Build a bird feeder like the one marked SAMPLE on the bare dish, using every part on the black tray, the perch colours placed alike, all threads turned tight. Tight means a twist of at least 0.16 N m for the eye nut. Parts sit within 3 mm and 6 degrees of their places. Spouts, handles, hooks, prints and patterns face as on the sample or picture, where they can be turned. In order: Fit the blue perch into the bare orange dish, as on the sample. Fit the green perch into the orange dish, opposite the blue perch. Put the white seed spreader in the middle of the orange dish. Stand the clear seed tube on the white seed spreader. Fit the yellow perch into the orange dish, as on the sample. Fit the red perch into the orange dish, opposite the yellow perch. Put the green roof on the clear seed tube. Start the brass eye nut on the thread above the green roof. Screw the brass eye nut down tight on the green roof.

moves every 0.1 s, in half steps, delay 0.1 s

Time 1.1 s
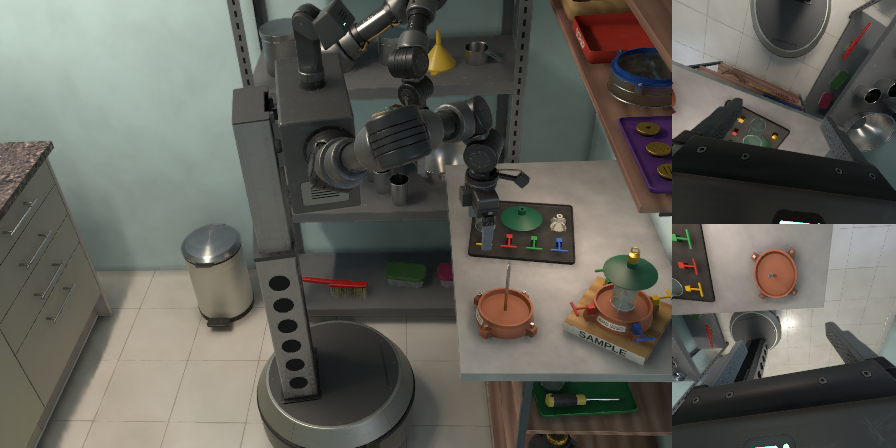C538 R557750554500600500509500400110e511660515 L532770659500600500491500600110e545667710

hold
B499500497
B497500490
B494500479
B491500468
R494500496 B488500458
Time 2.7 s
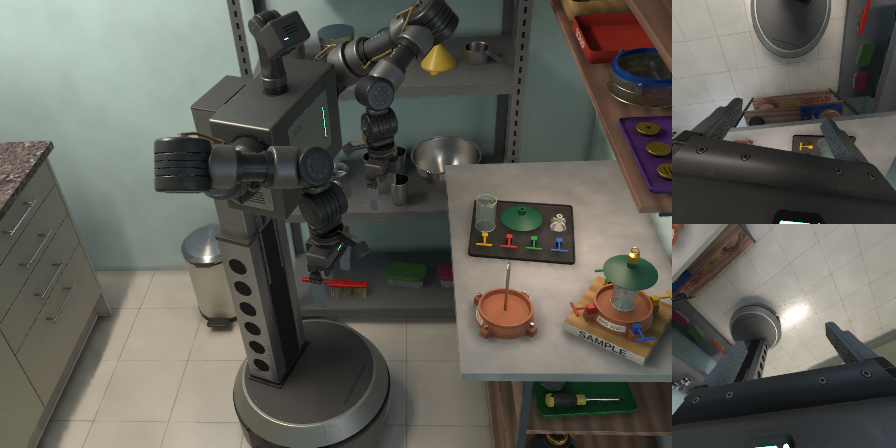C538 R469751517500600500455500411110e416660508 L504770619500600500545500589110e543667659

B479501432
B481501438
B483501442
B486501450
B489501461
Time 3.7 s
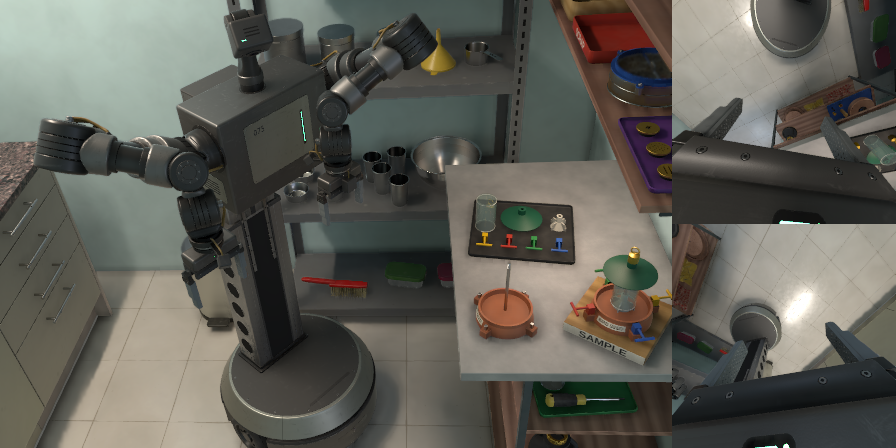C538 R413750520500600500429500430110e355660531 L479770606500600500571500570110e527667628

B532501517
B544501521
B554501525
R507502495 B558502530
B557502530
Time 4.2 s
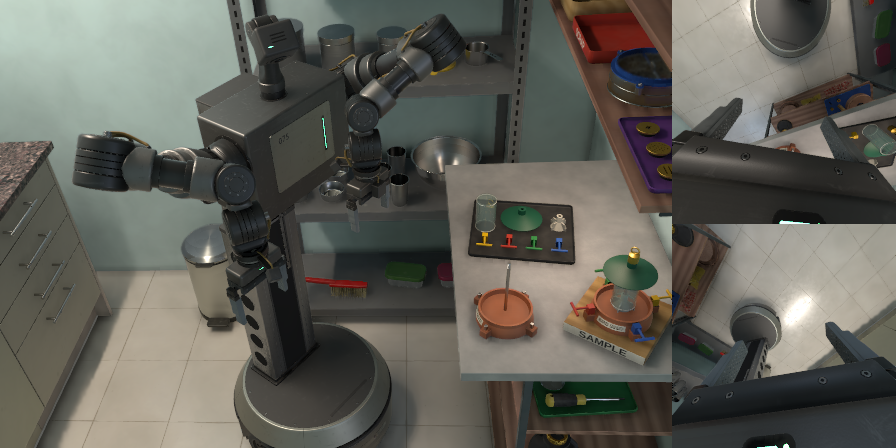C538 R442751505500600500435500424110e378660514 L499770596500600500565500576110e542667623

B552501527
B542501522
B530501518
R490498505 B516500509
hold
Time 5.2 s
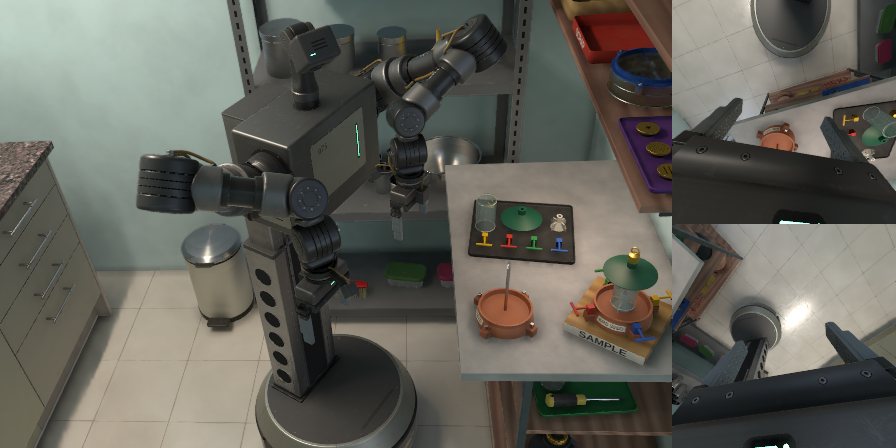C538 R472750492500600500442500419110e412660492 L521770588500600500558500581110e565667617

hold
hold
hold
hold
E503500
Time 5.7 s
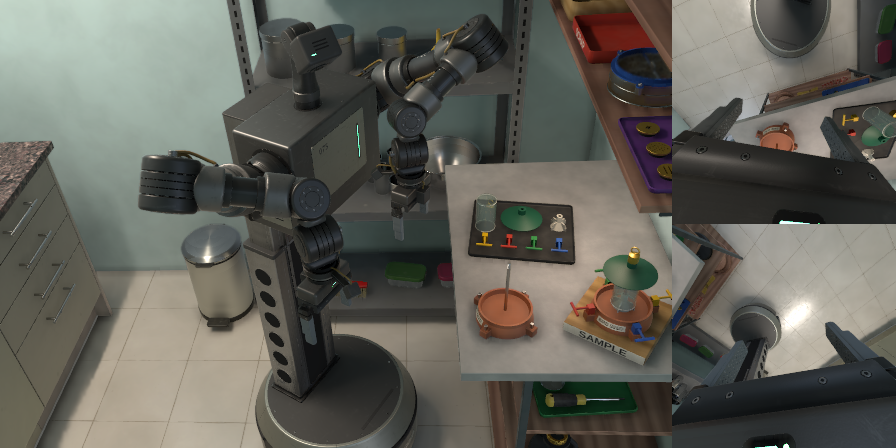C538 R472750492500600500442500419110e413660492 L522770588500600500558500582110e565667618

E520501
E550502
E583503
E609503
E622504
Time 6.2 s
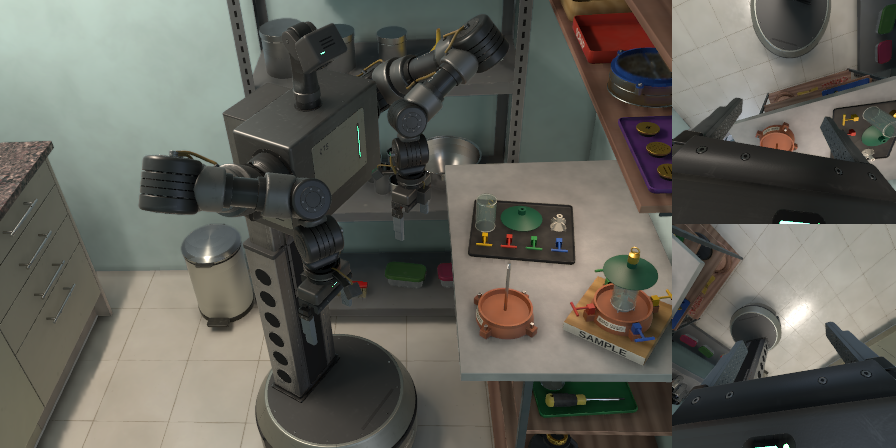C538 R472750492500600500442500419110e413660492 L522770588500600500558500582110e565667618

E617504
E596503
E563502
hold
hold
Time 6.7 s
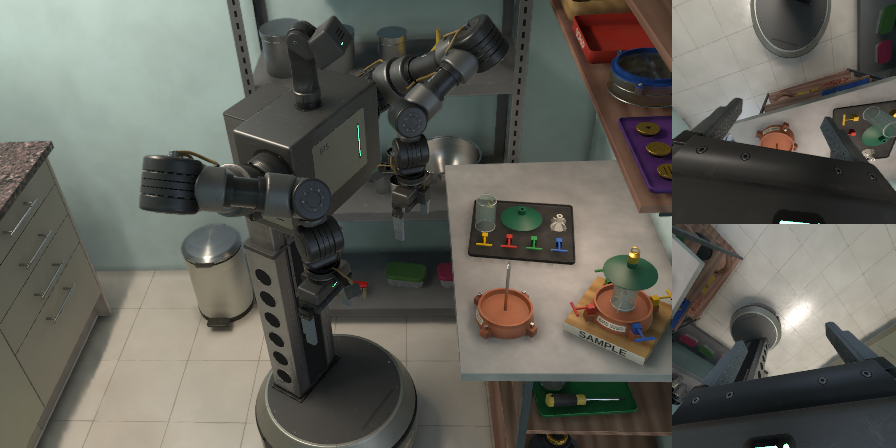C538 R472750492500600500442500419110e413660492 L522770587500600500558500581110e565667618

hold
hold
hold
hold
L524510509500488500500
L553520518500474500495
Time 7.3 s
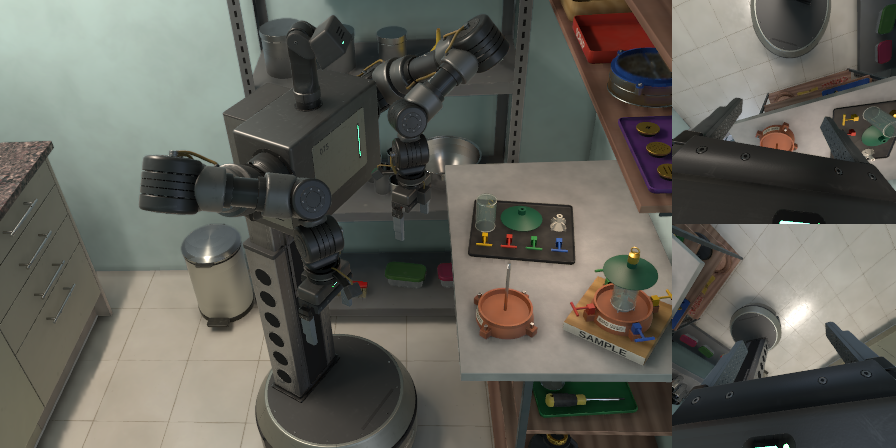C538 R472750492500600500442500419110e413660492 L522770588500600500557500582110e565667618

L581532526500460500500
L605540533500448498482
L614546535500442498500
L614546537500438498482e563542575
L613546540500434498500e555540576
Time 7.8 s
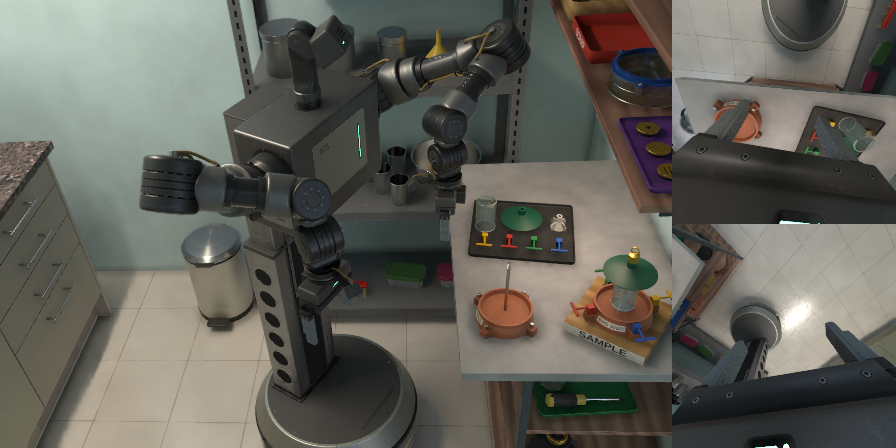C538 R472750492500600500442500419110e413660492 L547780595500600500516500599085e581676631

L613546540500430498486e549542576
L613548540500428498500
L613548540500426498487
L613546540502426498500
L615548539502428498488e530564565
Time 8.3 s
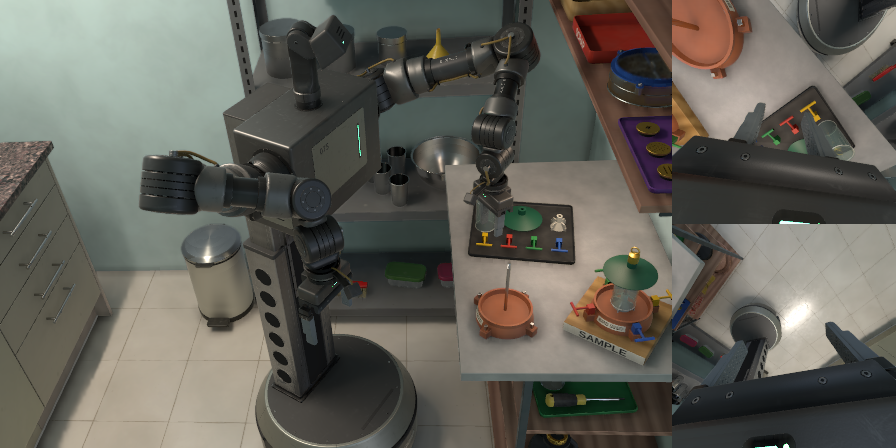C538 R472750492500600500442500419110e413660492 L578793606501600501451500587051e594688652

L612546538502436498500
L612546538502440498500
L613542533499446496500
L611542532499452496500e510554529
L602540528500458498500e508556511
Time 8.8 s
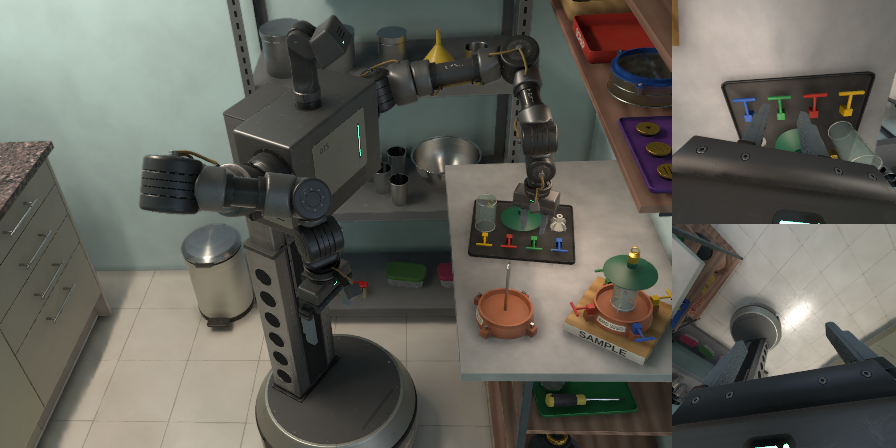C538 R472750492500600500442500419110e413660492 L609805616501600503412500547039e599702665

L585536523500466500500
L560528514500476498500
L539520508500484498500
L518508500
hold
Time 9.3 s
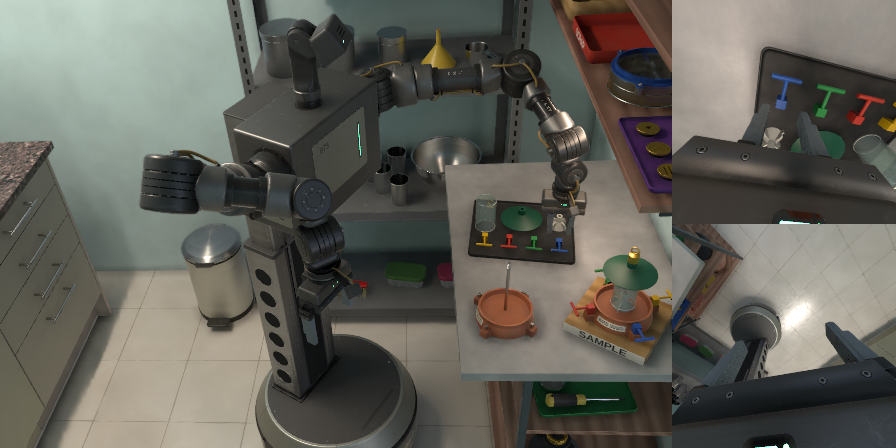C538 R472750492500600500442500419110e413660492 L626814622500600503403499523039e601713666

hold
hold
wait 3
L500498498
hold
hold
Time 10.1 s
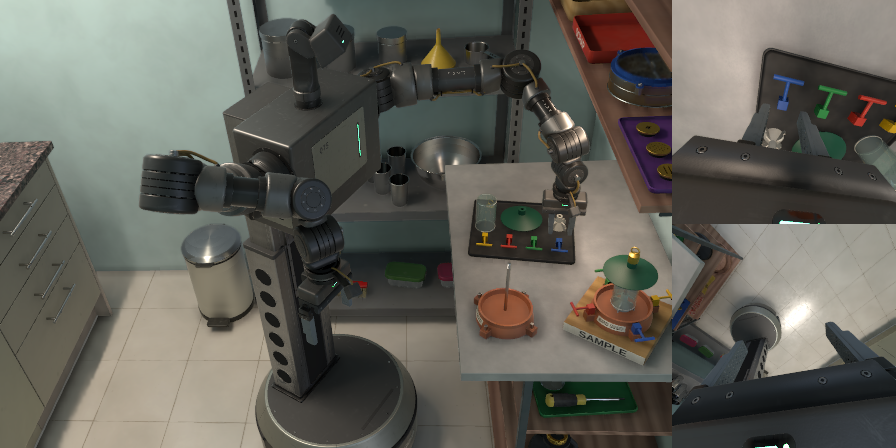C538 R472750492500600500442500419110e413660492 L626813621501600503403500523039e601713666

hold
L502520498500500500491
L504538497498500500487
L504544497
L502536498
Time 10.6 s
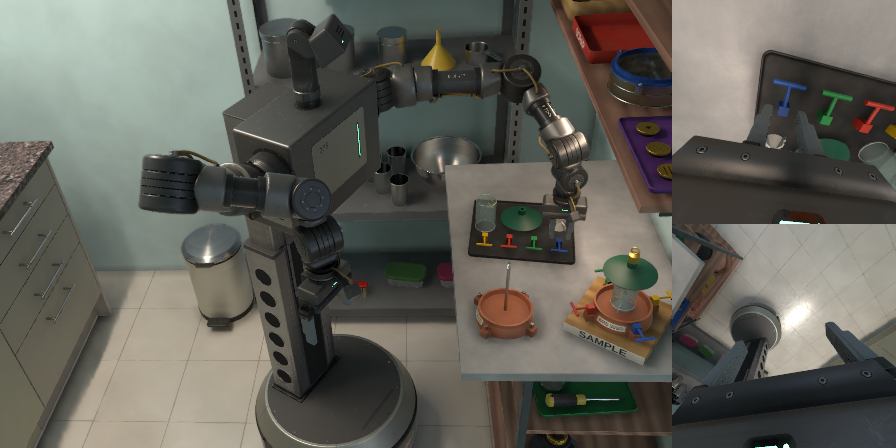C538 R472750492500600500442500419110e413660492 L627819621500600502403500523027e601716665

L500520500
hold
hold
L498500500500500500473
L500500500
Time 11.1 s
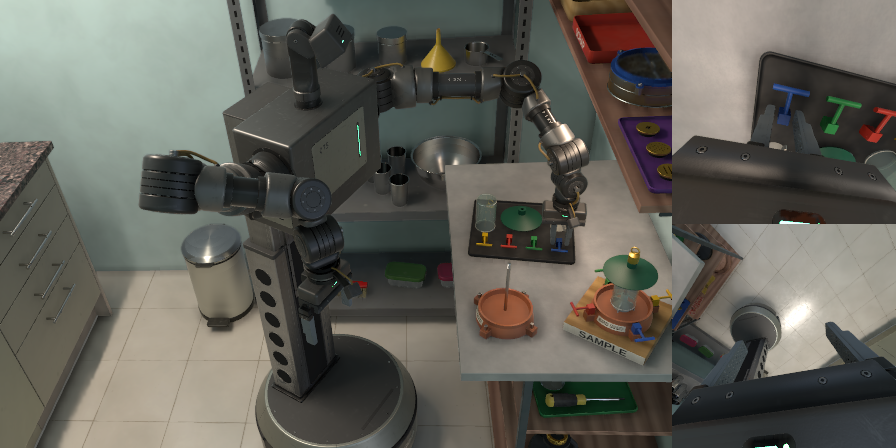C538 R472750492500600500442500419110e413660492 L627822621501600502403500523026e601719664

hold
hold
hold
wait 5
L500500502
hold
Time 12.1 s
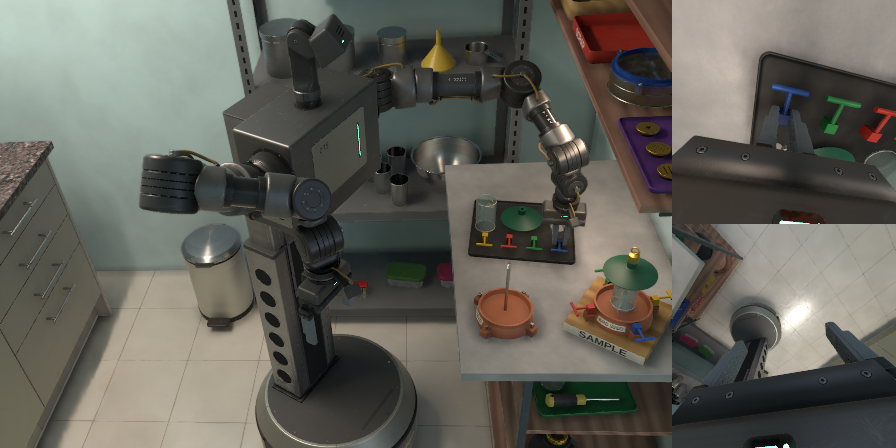C538 R472750492500600500442500419110e413660492 L627822621500600502403500523015e601719664

hold
L498478500
L491454494500502500500
L466440474500506500500
L438438456500512500500
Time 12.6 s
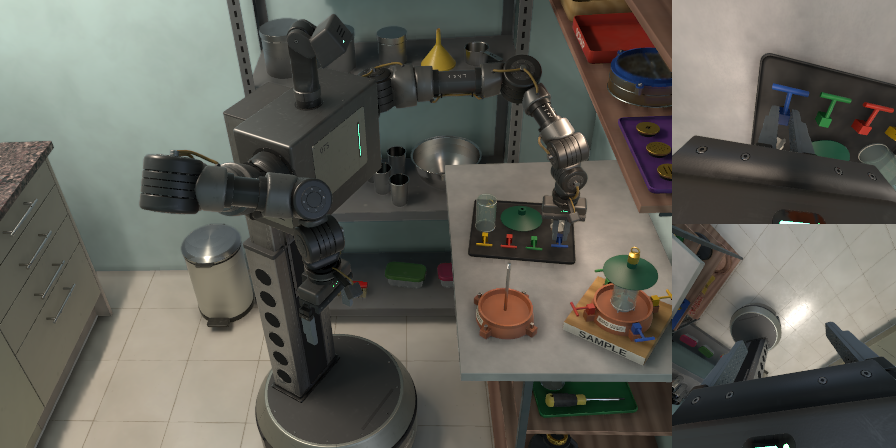C538 R472750492500600500442500419110e413660492 L625816620501600502403500524015e601716665

L416444440500516500500
L406454432500518502500
L405460426500518502500e488468443
L406466424500516502500
L405470420500516502500
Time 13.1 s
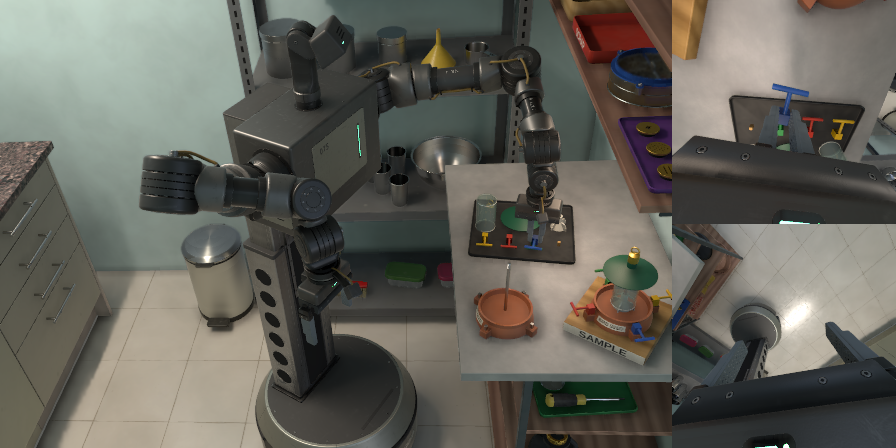C538 R472751492500600500442500419110e413660492 L602803602501600502408500539015e599706657

L405472418498516502500
L407478415498516500500
L409482415500516500500
L412486410500516502500
L416488403498518502500
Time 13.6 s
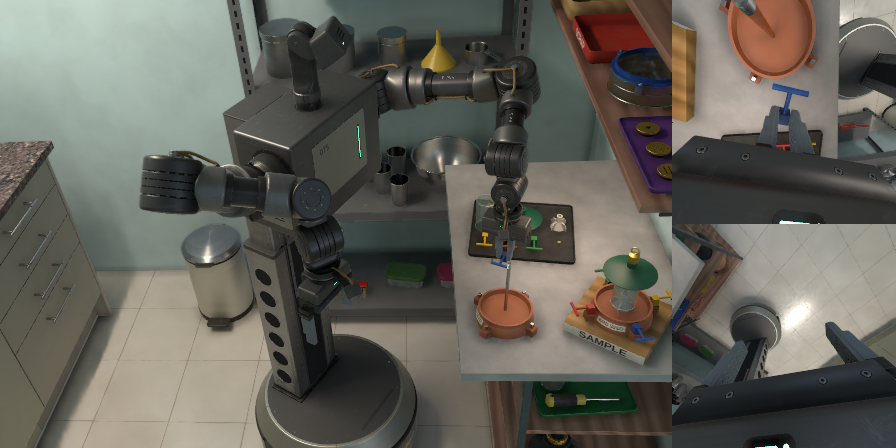C538 R472750492500600500442500419110e413660493 L577796580501600502415500552015e592702635

L428494401498520500500
L440500398498522500500e432496402
L463514403500522500500e435508414
L488530413498520500500e444526430
L501554434498516500500
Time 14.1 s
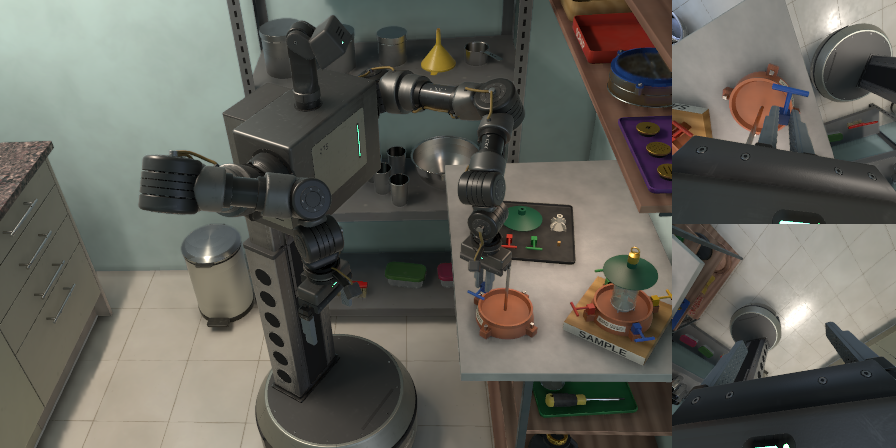C538 R472750492500600500442500419110e413660492 L561797553500600501426499567015e576703609

L505568456498510500500
L503562475498506500500
L504544489500504498500
L502522498
L500508502
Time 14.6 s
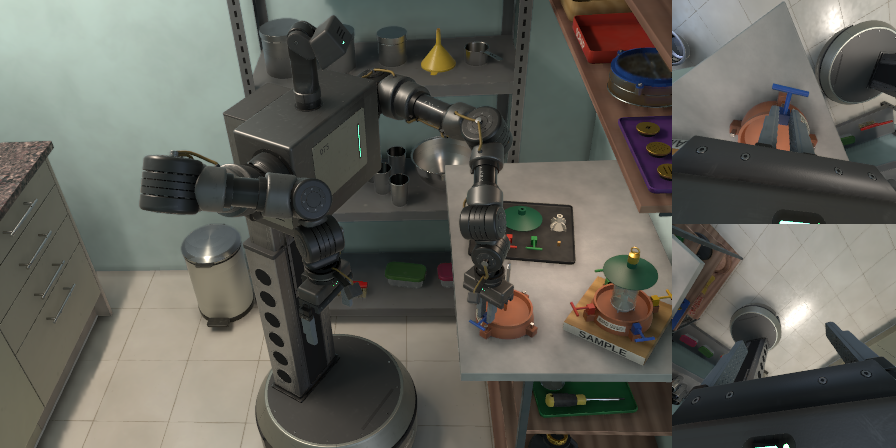C538 R472750492500600500442500419110e413660492 L562812544500600501432499573015e567714598

hold
hold
L500510498498500500500
L497520496
L498526498
L500528500
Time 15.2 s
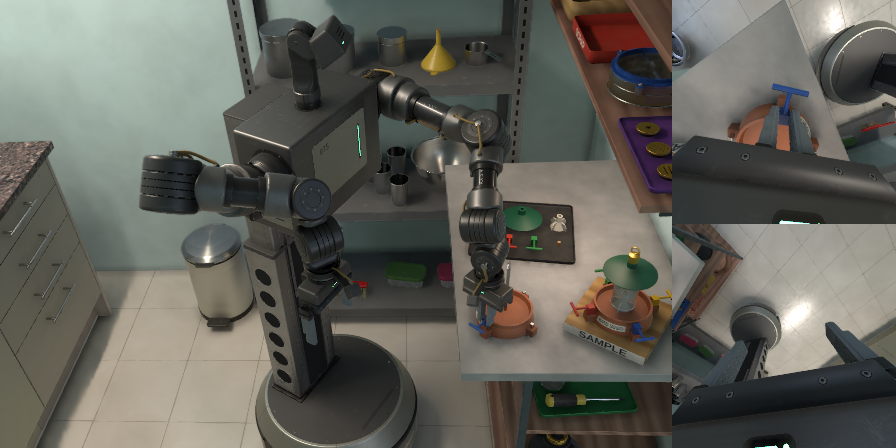C538 R472750492500600500442500419110e413660492 L561814544500600500432500573015e567716598

L502532502
L502534502
L502526502
hold
L502516500
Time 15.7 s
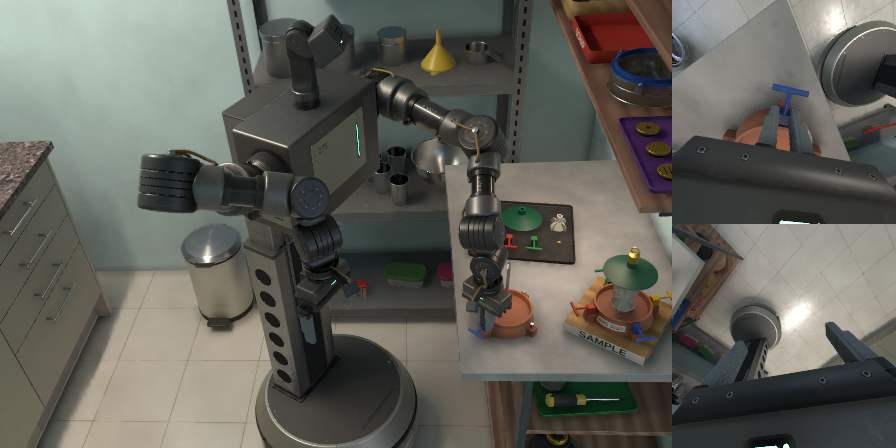C538 R472750492500600500442500419110e413660492 L561818543500600500432500573015e566720597

L502508500
L502504502
L502500502
hold
hold
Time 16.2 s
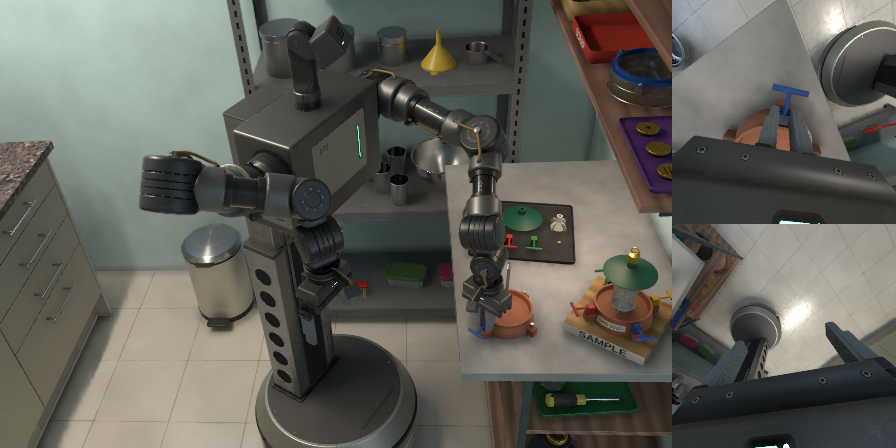C538 R472750492500600500442500419110e413660492 L561818543500600500432500573015e566719598

L502498502500500500513
hold
hold
L500500500
L498496500
L498478500
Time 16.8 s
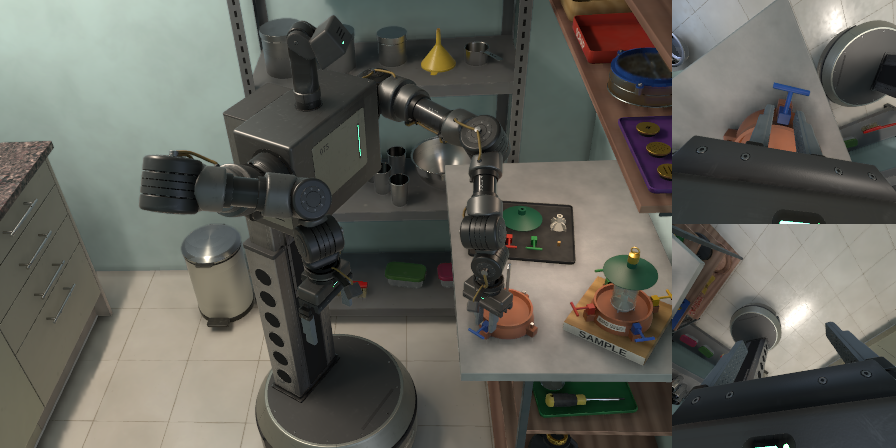C538 R472750492500600500442500419110e413660492 L562818543500600500432500573028e566719598

L500456502
L501430512500498500500
L499414527
L502422551500494500500
L503440575502490500503
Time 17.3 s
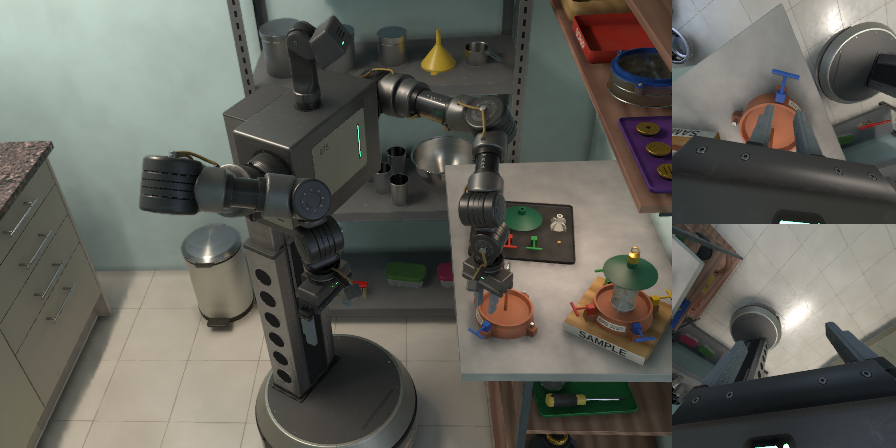C538 R472750492500600500442500419110e413660492 L561802547500600500431500572028e570709602

L511464600502488502500
L518484613502484502505
L533496616502482500500
L546502613502480500500
L562510601502478500500
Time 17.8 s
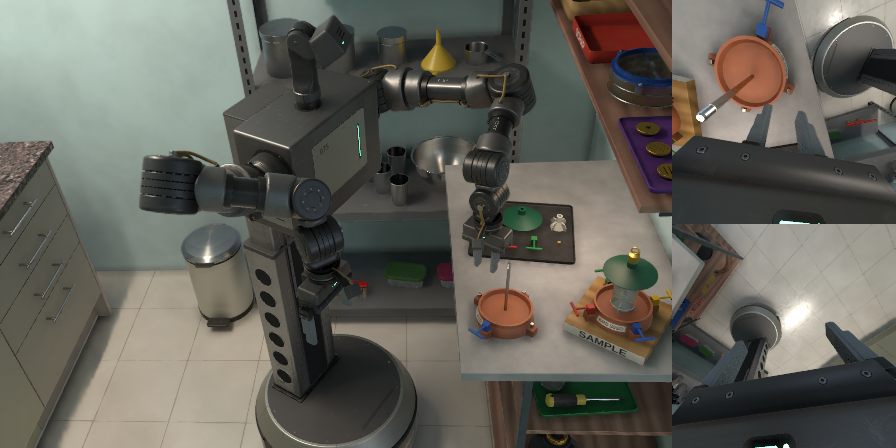C538 R472750492500600500442500419110e413660492 L567795575501600501421500562033e586701623

L574518591502478500505e539504590
L582524587502478500500
L581526585502478500500
L579532586502478500500
L577534584502478500500
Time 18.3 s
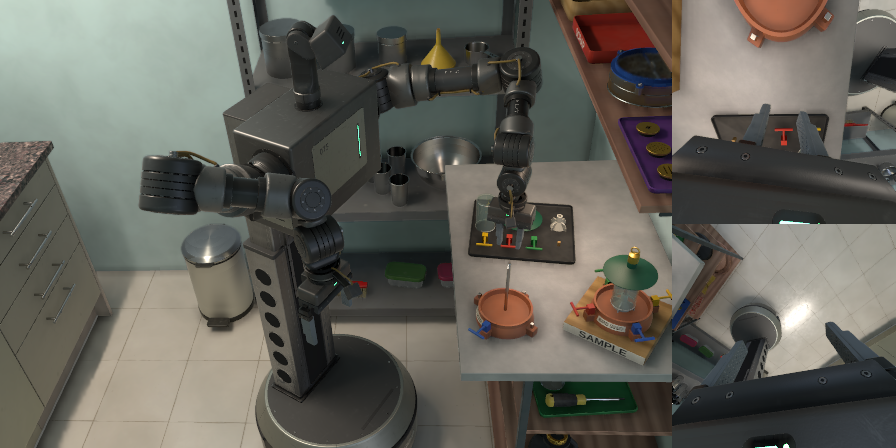C538 R472750492500600500442500419110e413660492 L587800599501600502410500544038e597703649

L575536586502480500500
L569536584502480500500
L561536575502482498500
L550532561502486498500
L536528544500490500500
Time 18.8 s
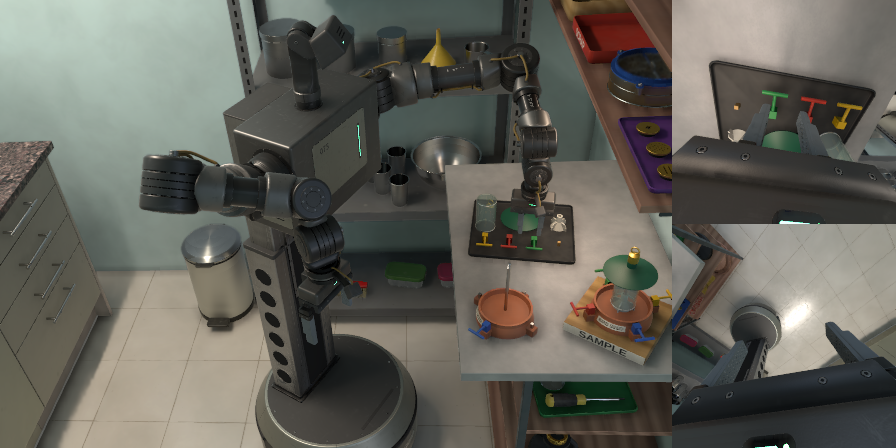C538 R472750492500600500442500419110e413660492 L606810620501600503404500527038e600710669

L524520526500494500500e500506518
L511510512
hold
hold
hold
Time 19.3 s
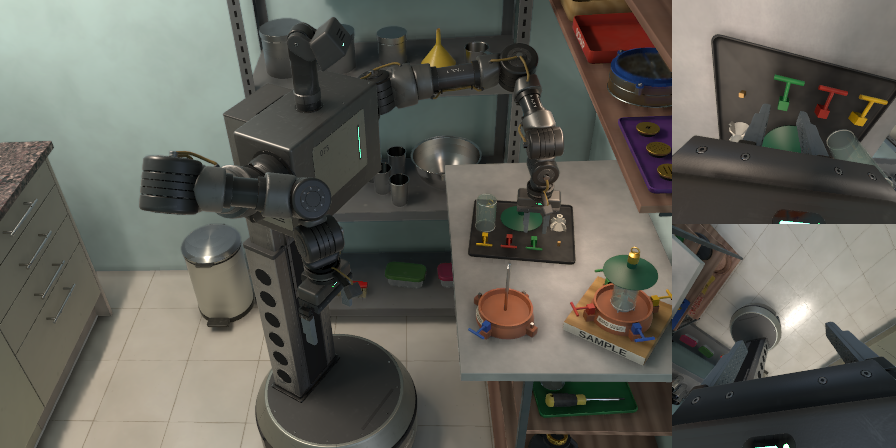C538 R472750492500600500442500419110e412661493 L610814625500600504403500524038e601712674

L502520500498498500492
L502538498498498500489
L502542498
L502534498498500500500
L500518500
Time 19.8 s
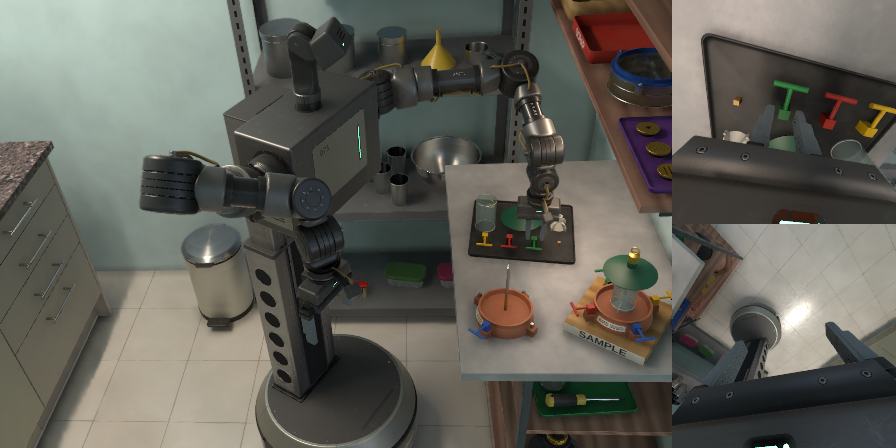C538 R472750492500600500442500419110e412661493 L610821625500600503403500523027e601716673

L500504500
hold
L500500500500500498473
hold
L500500500500500500500
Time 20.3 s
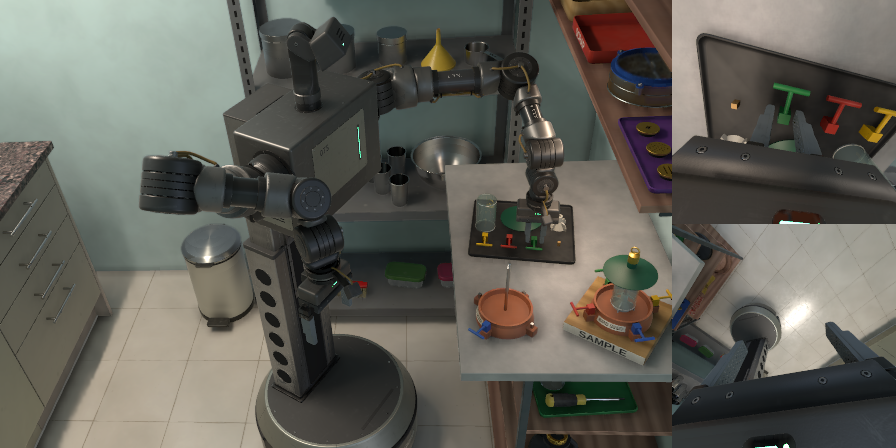C538 R472750492500600500442500419110e413661493 L610822625501600502403500523026e601718673

hold
hold
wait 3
L500482500500498500500
L498464498500490500500
L496460493500472500500
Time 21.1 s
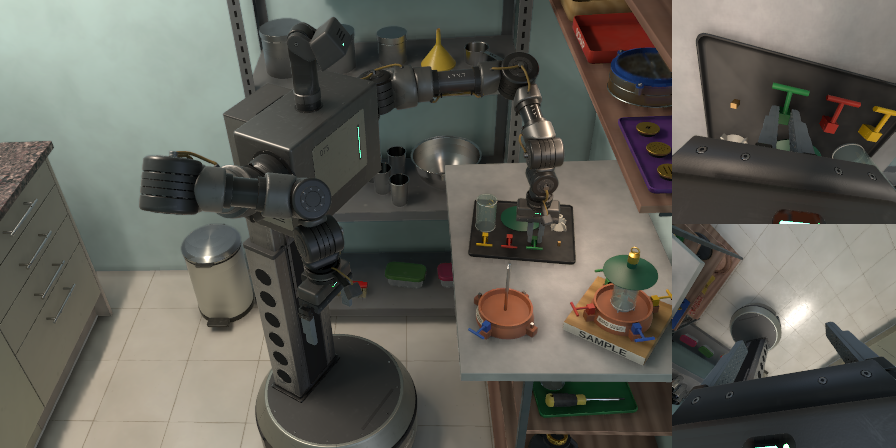C538 R472750492500600500442500419110e413661493 L610821625501600502403500522015e601717673

L496468489500454500500
L494476483500434500500
L492480479500420500500
L490482473500414500500e501498485
L487482468498412500500e500498482
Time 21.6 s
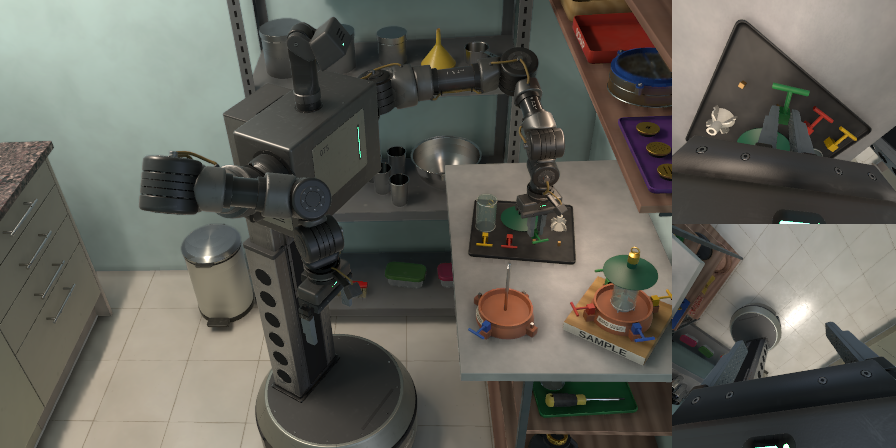C538 R472750492500600500442500419110e413661493 L609813621500600502404500474015e601715673

L485482460500410500500e501502473
L481484449500410500500e500502463
L475484432500410500500e495494438
L470484416500412498500e492488424
L466490405500410498500e488496413
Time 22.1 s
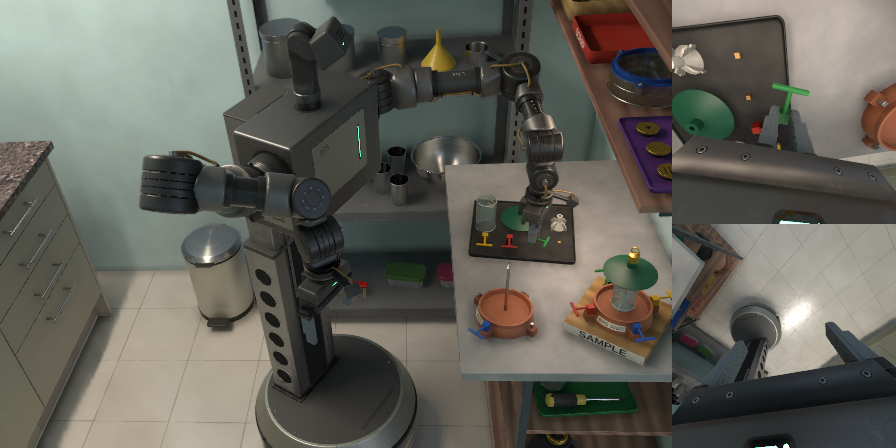C538 R472750492500600500442500419110e413661493 L605808609499600500454500411015e600714664

L468496405500412498500e483496410
L468506405500410500500e479508408
L469512409500412500500e472510408
L471516420500422498500e473514422
L476516434500436498500e474514434
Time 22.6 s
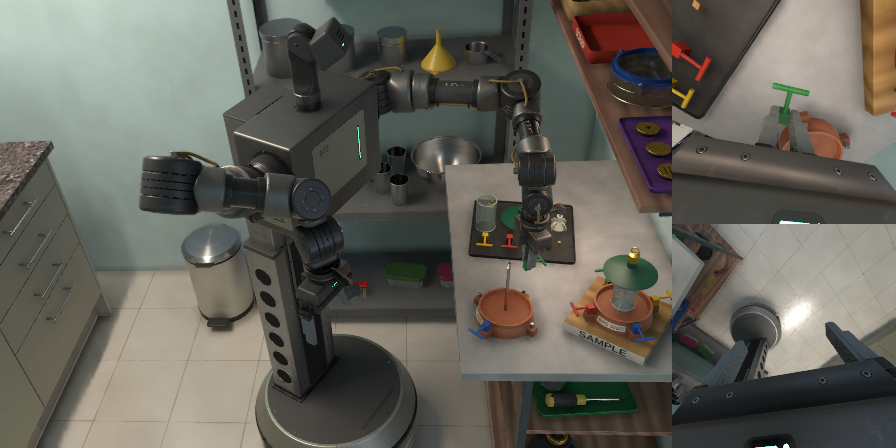C538 R472750492500600500442500419110e413661493 L596808583499600500535501406015e595715639

L482518453498452500500
L489514468498468500500
L495508485500484498500
L499502496
L500500500500500500500
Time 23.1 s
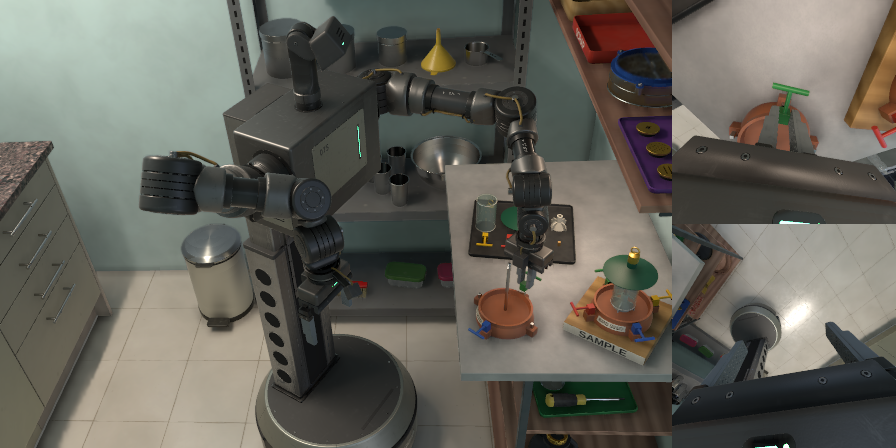C538 R472750492500600500442500419110e413661493 L591812571500600500569500427015e590719627

hold
hold
L500510502
L503520504
L503526504
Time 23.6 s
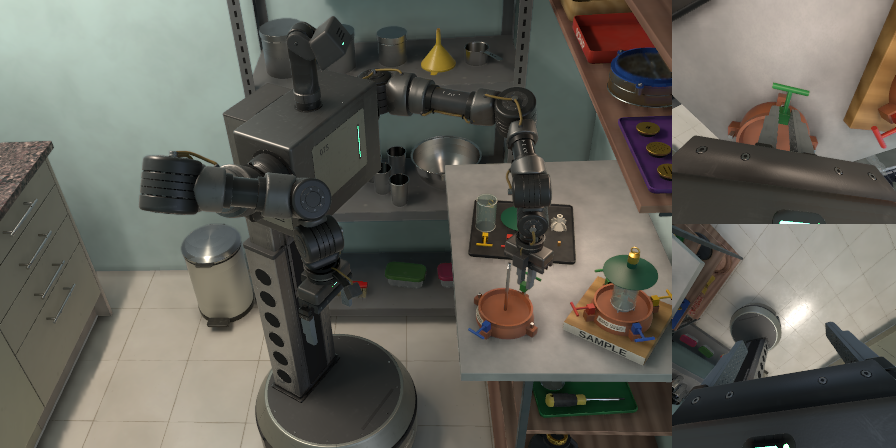C538 R472750492500600500442500419110e413661493 L591813572500600500569500427015e590719627

L502528502
L500532500
L500534500
L500526500
hold
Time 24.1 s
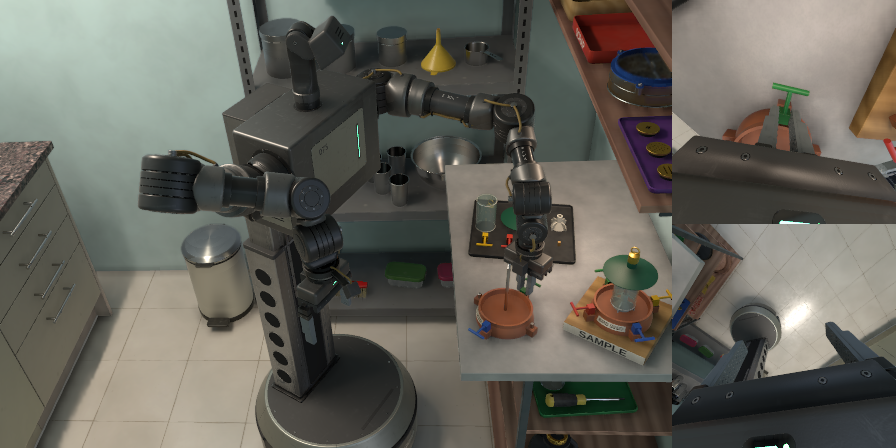C538 R472750492500600500442500419110e413660493 L592818572501600500569500427015e590723627

L500516500
L500508500
L500502500
L500498500
hold
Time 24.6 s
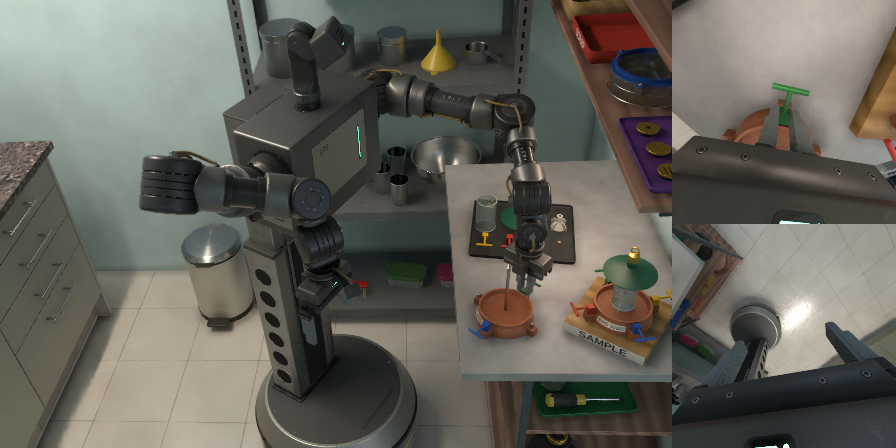C538 R472751492500600500442500419110e413661493 L592818572501600500569500427015e590723627

L500498500500500500500
hold
hold
L500498500500500500513
hold
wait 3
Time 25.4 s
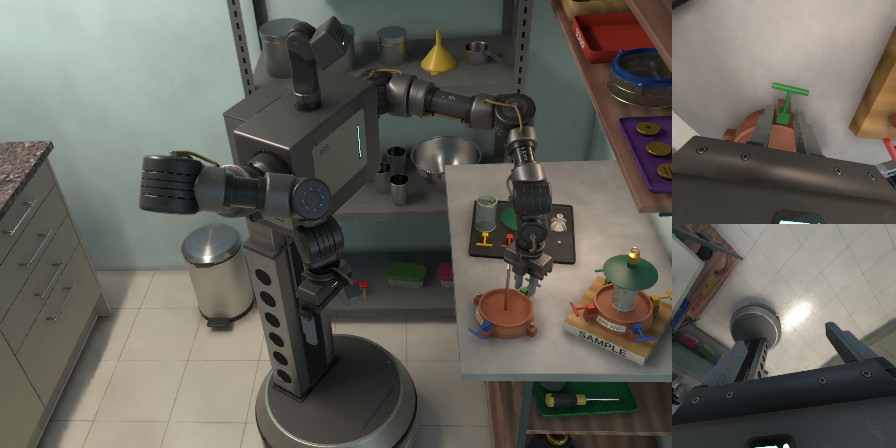C538 R472750492500600500442500419110e413661493 L592818572501600500569500427028e590723627

hold
L500490502
L501472504500502500500
L510460518505512495500
L524458544510530488500e508448517
L540462571514548479504e510436529
